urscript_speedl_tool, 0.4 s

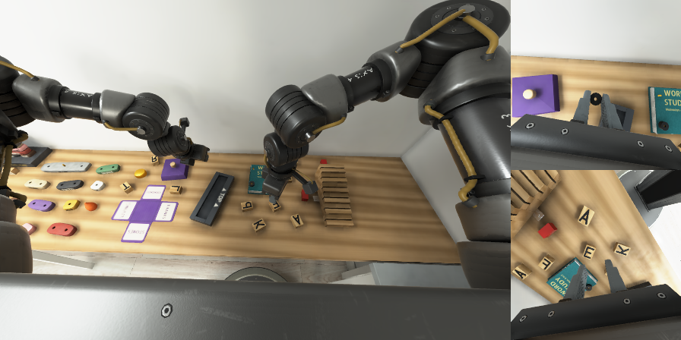R 63 464 256, 0 100 0, -49 0 -87, 34. L -202 487 431, 11 86 50, 98 0 -22, 20. Base. Camera 1394, 0 80 60, 100 0 0

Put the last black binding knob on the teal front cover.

speedl(in_tool([0.000, 0.000, 0.000, 0.00, 0.00, 0.00]), a=5) # right
rq_move(177) # right
speedl(in_tool([0.020, 0.225, 0.006, -0.16, -0.01, 0.27]), a=5) # left
rq_move(232) # left
set_base([0.000, 0.000, 0.000])
